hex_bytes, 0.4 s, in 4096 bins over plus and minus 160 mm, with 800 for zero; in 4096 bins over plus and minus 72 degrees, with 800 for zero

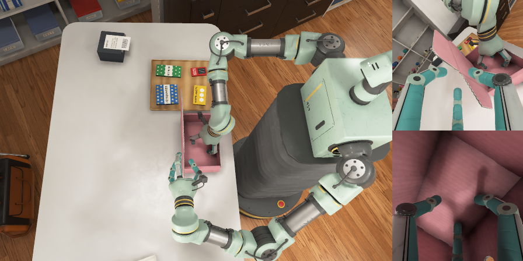R 126 1220 412, -19 98 -1, 98 19 5, 71, tips 0 -44 147, 39 21 146, -37 21 146. L 28 1005 267, -4 35 93, 98 21 -3, 48, tips 0 32 147, 28 -16 147, -28 -16 147. Base. Camera 2100, 7 93 36, 100 -8 0

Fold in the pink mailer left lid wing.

8048098198008008007E48008008008008008008008008008A07D08CC8167F3AFAAA0800800800800800800800800800800800800
